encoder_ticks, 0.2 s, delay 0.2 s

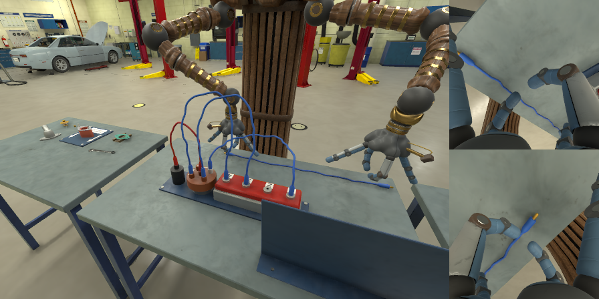R joints 23 82 -134 117 58 -56 -62, 440 -58 41, 0 0 -100, -98 18 0, 27, tips 0 -23 163, 145 0 159, 0 23 163, -146 0 158. L joints 81 84 -118 99 87 -59 -155, 549 528 118, 2 -15 -99, 99 12 0, 27, tips 0 23 163, 145 0 159, 0 -23 163, -146 0 158. Torso joints 534. Base. Camera 1316 282 592, -79 -34 -51, -39 92 -2
2311,2986,518,3379,2709,1411,1339,27,0,-23,163,145,0,159,0,23,163,-146,0,158,2970,3001,701,3177,3034,1377,289,27,0,23,163,145,0,159,0,-23,163,-146,0,158,534,0,0,2048

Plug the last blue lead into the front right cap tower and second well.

2311,2985,518,3377,2710,1412,1337,27,0,-23,163,147,0,157,0,23,163,-146,0,158,3058,3007,628,3192,2951,1415,291,27,0,23,163,146,0,158,0,-23,163,-146,0,158,534,0,0,2048
